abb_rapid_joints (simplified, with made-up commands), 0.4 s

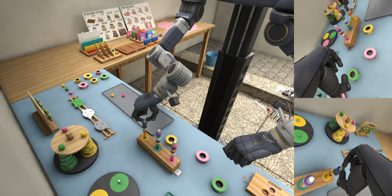R joints -7 57 -55 63 5 -101 88, 585 -9 943, 3 -1 -100, 76 -65 2, 2, tips 17 35 106, 18 58 108, 6 45 62, -10 42 56, -22 42 51. L joints 80 63 -84 90 89 -67 -45, 471 320 942, 1 -2 -100, -66 75 -2, 11, tips 18 -29 106, 17 -65 108, 7 -44 74, -10 -40 66, -22 -39 60. Torso joints 630. Base. Camera 907 356 1444, -53 -58 -62, -74 67 0
T_ROB_R: MoveAbsJ [-7.3,57.1,-54.6,63.3,4.9,-101.3,88.0], v10, fine, tool0;
T_ROB_R: g_MoveTo 1.6;
T_ROB_R: Set_thumb [17.3,34.5,105.6];
T_ROB_R: Set_index [18.4,57.7,107.6];
T_ROB_R: Set_middle [6.4,44.6,62.5];
T_ROB_R: Set_ring [-10.2,42.4,56.1];
T_ROB_R: Set_little [-21.9,42.0,50.7];
T_ROB_L: MoveAbsJ [79.5,62.7,-84.0,90.0,88.8,-66.8,-45.2], v10, fine, tool0;
T_ROB_L: g_MoveTo 10.7;
T_ROB_L: Set_thumb [17.9,-28.9,106.2];
T_ROB_L: Set_index [17.4,-65.4,108.0];
T_ROB_L: Set_middle [6.6,-43.7,74.1];
T_ROB_L: Set_ring [-10.2,-40.3,65.6];
T_ROB_L: Set_little [-21.7,-39.0,59.9];
Set_torso [629.6];
Set_base [0.0,0.0,0.0];

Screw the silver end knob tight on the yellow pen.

T_ROB_R: MoveAbsJ [-18.6,63.8,-48.2,43.1,5.5,-110.1,108.2], v300, fine, tool0;
T_ROB_R: g_MoveTo 0.0;
T_ROB_R: Set_thumb [18.3,37.8,104.3];
T_ROB_R: Set_index [19.4,54.3,106.3];
T_ROB_R: Set_middle [6.4,44.6,62.4];
T_ROB_R: Set_ring [-10.6,42.7,55.8];
T_ROB_R: Set_little [-21.5,42.0,50.6];
T_ROB_L: MoveAbsJ [79.5,62.7,-84.1,90.1,88.6,-66.7,-45.1], v10, fine, tool0;
T_ROB_L: g_MoveTo 10.8;
T_ROB_L: Set_index [18.0,-65.2,107.7];
T_ROB_L: Set_middle [6.6,-43.9,73.6];
T_ROB_L: Set_ring [-10.3,-40.3,65.7];
T_ROB_L: Set_little [-21.4,-39.0,60.0];
Set_torso [630.5];
Set_base [0.0,-0.1,0.0];
